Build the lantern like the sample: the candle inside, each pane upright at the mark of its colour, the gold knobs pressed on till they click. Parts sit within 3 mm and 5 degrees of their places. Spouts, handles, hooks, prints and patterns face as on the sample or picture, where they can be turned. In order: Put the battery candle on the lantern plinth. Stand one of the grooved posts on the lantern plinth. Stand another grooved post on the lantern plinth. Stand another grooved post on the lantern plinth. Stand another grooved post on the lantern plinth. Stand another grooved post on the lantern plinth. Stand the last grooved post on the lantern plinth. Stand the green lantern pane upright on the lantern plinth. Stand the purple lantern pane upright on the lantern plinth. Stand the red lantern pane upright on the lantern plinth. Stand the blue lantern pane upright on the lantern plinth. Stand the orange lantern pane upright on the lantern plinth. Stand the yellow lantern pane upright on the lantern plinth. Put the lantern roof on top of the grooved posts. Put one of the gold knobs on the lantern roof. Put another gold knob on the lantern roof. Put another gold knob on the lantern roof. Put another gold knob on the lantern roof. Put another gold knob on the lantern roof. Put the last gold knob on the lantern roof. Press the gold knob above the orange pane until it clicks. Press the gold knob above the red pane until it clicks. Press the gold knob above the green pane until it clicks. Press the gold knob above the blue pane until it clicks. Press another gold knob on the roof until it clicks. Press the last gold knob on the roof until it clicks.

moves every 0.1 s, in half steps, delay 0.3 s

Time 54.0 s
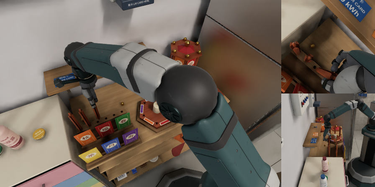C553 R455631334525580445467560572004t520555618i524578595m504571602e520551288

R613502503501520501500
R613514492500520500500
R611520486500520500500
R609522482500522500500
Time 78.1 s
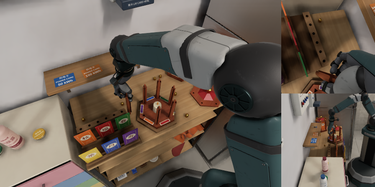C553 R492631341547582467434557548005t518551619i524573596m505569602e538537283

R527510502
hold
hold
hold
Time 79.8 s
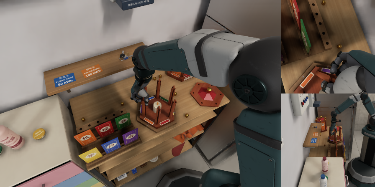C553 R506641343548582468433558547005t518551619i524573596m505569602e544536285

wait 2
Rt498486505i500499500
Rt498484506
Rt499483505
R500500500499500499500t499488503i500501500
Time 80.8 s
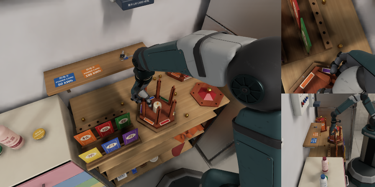C553 R507643343548582468434558547022t516533625i524572596m505569602e543536285

hold
Rt500501500
hold
hold
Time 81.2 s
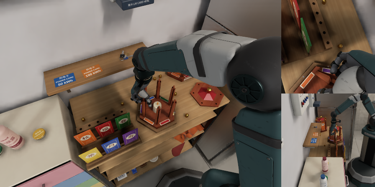C553 R507643343548582468434558547020t515536624i524573596m505569602e543536285

R499498501
R496492504
R496474501
R497456500
R500446500
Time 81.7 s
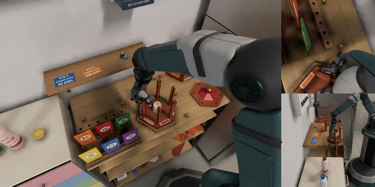C553 R506642343548582468434558547019t515536624i524573596m505569602e543536285

R500448500
R492454494499502499500
R481460488499506499500
R461462476499516499500
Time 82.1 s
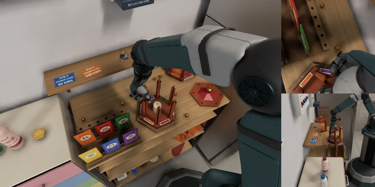C553 R506635343548582468433558547019t515536624i524573596m505569602e545535283

R447466467497524500500
R440478460497530500500
R439496459497532500500
R439518459499532499500
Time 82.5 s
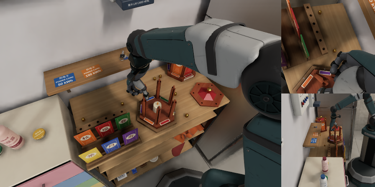C553 R502626340546581465436558550019t515536624i524573596m505569602e545533280

R442536462499530499500
R458542471499522499500
R475538482500514500500
R489524491500506500500
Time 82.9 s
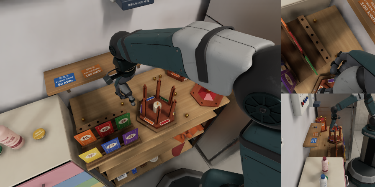C553 R489624332538580454449559562019t515537624i524573596m505569602e541534278

hold
hold
hold
R501506501t514506499i499496503m500502502
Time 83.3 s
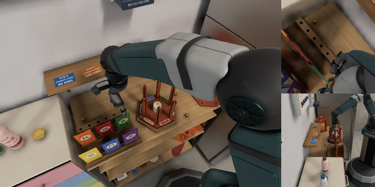C553 R482632327533580449457560567019t515537624i524573596m505569602e537536279

R501512501t538520491
R500516500t547535476
R500514500t534546462
R500514500t513540464
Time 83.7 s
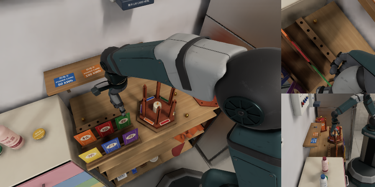C553 R482633327533580449457560567015t525540624i523571598m505570603e537536279

R500516500
R500516500t497511490
R500514500t497504497
Rt498502500
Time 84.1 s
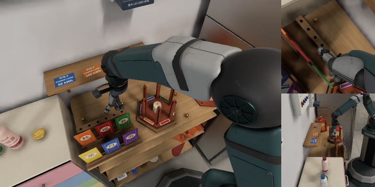C553 R482636327533580449457560567000t569589585i523569599m505570604e536536280

hold
hold
Rt504488506
Rt502488507
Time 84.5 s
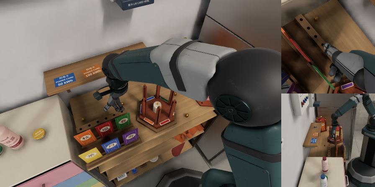C553 R482638327533580449457560567000t566595580i523569599m505570604e536537280

Rt514478509
Rt528456509
Rt527453507
Rt515455505
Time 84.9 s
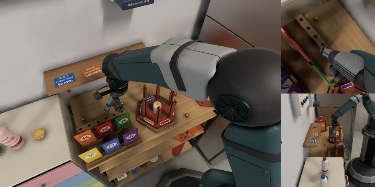C553 R482638327533580450457560567000t567586586i523569599m505570604e536537280

Rt500459507
Rt493462506
Rt489462503
Rt485471505
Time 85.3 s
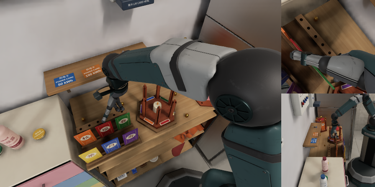C553 R482638327533580450457560567022t596533596i523569599m505570604e536537280

Rt485482505
Rt484491507
Rt496508505
Rt484527511
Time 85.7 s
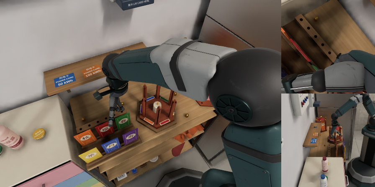C553 R482638327533580450457560567065t581490604i523569599m505570604e536537280

Rt473539514
Rt473543510
Rt477529504
Rt479517501
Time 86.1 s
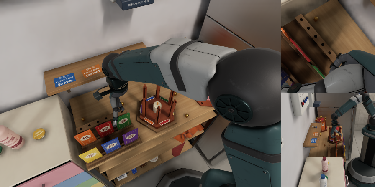C553 R482638327533580450457560567051t564503616i523569599m505570604e536537280

Rt479507501
Rt481504500
hold
hold
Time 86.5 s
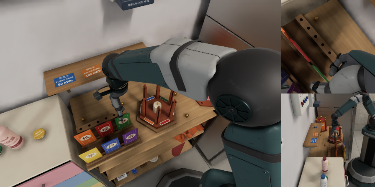C553 R482638327533580450457560567016t531538624i523569599m505570604e536537280

hold
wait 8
R500514500500494500500
R500528500500490500500
R500538500500492500500
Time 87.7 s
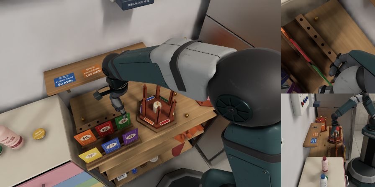C553 R482638327533580450457560567013t516541624i523569599m505570604e536537280

R501542499500496500500
R500540500
R500534500
R500520500
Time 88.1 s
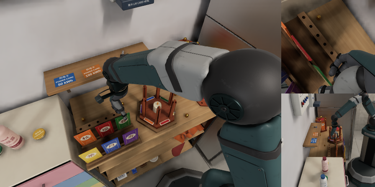C553 R482643327535580451454560565013t516541624i523569599m505570604e534538282

hold
hold
hold
Rt502510496
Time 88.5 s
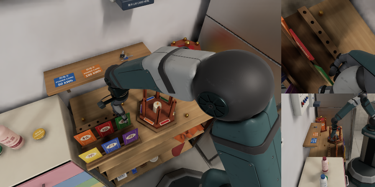C553 R482650327536580451453560564013t516541624i523569599m505570604e532540284

R500500500t502512495
Rt502512495
Rt502512494
Rt503511493
Rt503511493
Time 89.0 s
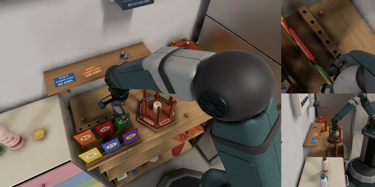C553 R482650327535580451453560565006t517549621i523569599m505570604e532540284

Rt503511493
Rt502511492
hold
Rt502510493
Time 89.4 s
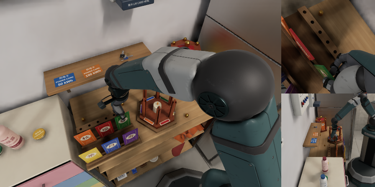C553 R482650327535580451453560565000t519559616i523570598m505571604e532540284

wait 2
R500478500
R500454500
R504442507500504500500
R509440519500510500500
R519430540500520500500
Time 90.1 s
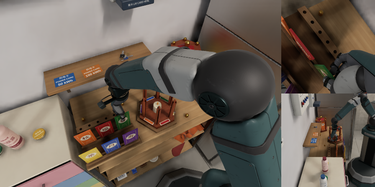C553 R482648327535580451453560565000t520559615i523570598m505571604e532540284

R528420553500528500500
R535416560500536500500
R537418559499538499500
R539424556499538499500
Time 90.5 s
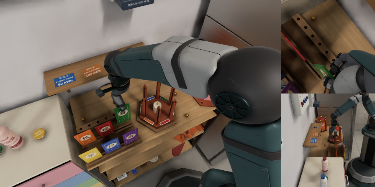C553 R484635331532580449458560568000t520559615i523570598m505572604e537537281

R541428552500538500500
R547432549500540500500
R551436545500540500500
R557446543500538500500
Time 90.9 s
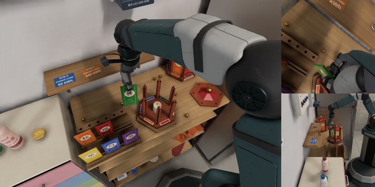C553 R491619343517580442477560576000t520560615i523570598m505572604e543535283

R564452541500538500500
R573464536500538500500
R577476532500538500500
R583494526500536500500
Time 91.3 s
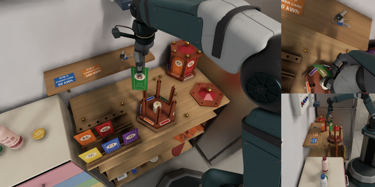C553 R501605353500580440500560580000t520560615i523570598m505572604e548534284

R584510522500534500500
R572520515500526500500
R552522509500518500500
R525514504
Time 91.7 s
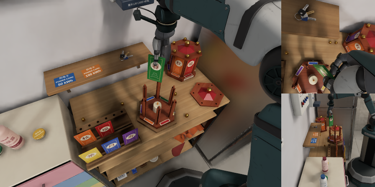C553 R516600360483580442522560577000t520560615i523570598m505572604e554533283

R508506500
R501500499500500500500
hold
hold
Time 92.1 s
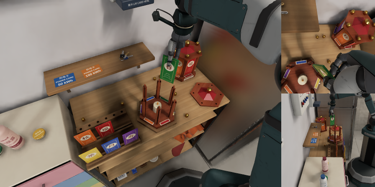C553 R528604362475580445533560573000t520560615i523570598m505572604e558532283

R499502499500502500500
R499502499499506499500
R499504499499508499500
R500506500500508500500
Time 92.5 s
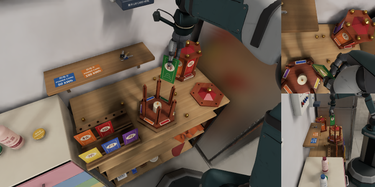C553 R528604362475580445533560573000t520560615i523570598m505572604e558532283

R500510497
R501510499
R500510500
R500512500
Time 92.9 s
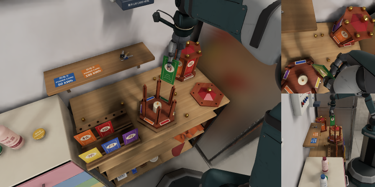C553 R528605362472580446537560571000t520560615i523570598m505572604e558532283

R500512500
R500512500
R500512500
R500512500
